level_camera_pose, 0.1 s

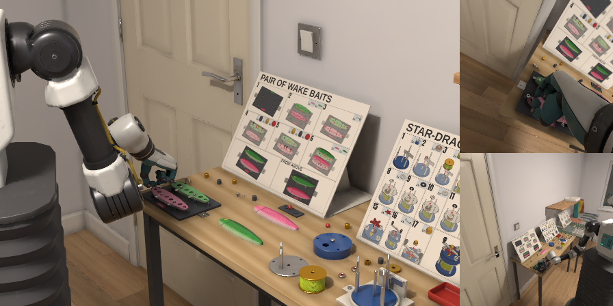R -210 809 1757, -12 99 9, 80 4 60, 0, tips 17 37 106, 19 54 108, 7 44 69, -10 41 61, -22 40 55. Base. Camera 837, -1 38 93, 100 2 0
R448702689488599509580504560000t500500500i500500500m500500500r500500500l500500500 B500500500

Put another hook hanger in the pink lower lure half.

R447702689483597514579505561000t500502499i500499499l500499500
